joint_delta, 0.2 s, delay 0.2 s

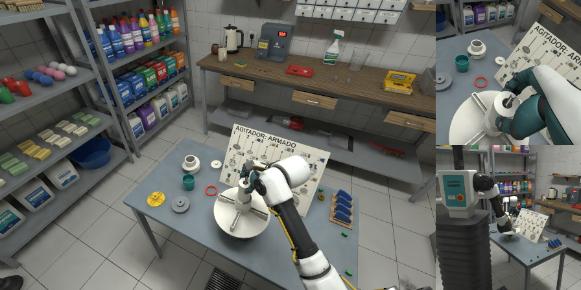R joints 3 17 120 21 -80 32, 458 -253 266, 8 34 -94, 97 -25 -1, 34, tips 14 21 124, 24 70 125, 7 70 125, -10 43 56, -22 42 51. Torso joints 455. Base. Head -18 42. Camera 71 -30 845, 71 -23 -67, -31 -95 0

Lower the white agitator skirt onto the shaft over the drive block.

R499501493501507498485t503526492i498487496m499487495r499500501l500500500 B500500500
